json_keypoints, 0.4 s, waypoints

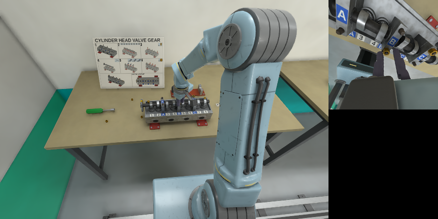R 498 63 143, 0 0 -100, 67 -74 0, 21. Base. Camera 17 178 673, 64 -5 -76, -8 -100 0
{"arm": {"points": [498.1, 63.1, 263.1, 484.3, 78.3, 143.1, 511.5, 48.0, 143.1]}, "base": [0.0, 0.0, 0.000]}

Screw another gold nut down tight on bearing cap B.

{"arm": {"points": [502.2, 65.0, 262.6, 488.5, 80.4, 142.6, 515.7, 50.0, 142.5]}, "base": [0.0, -0.1, 0.000]}
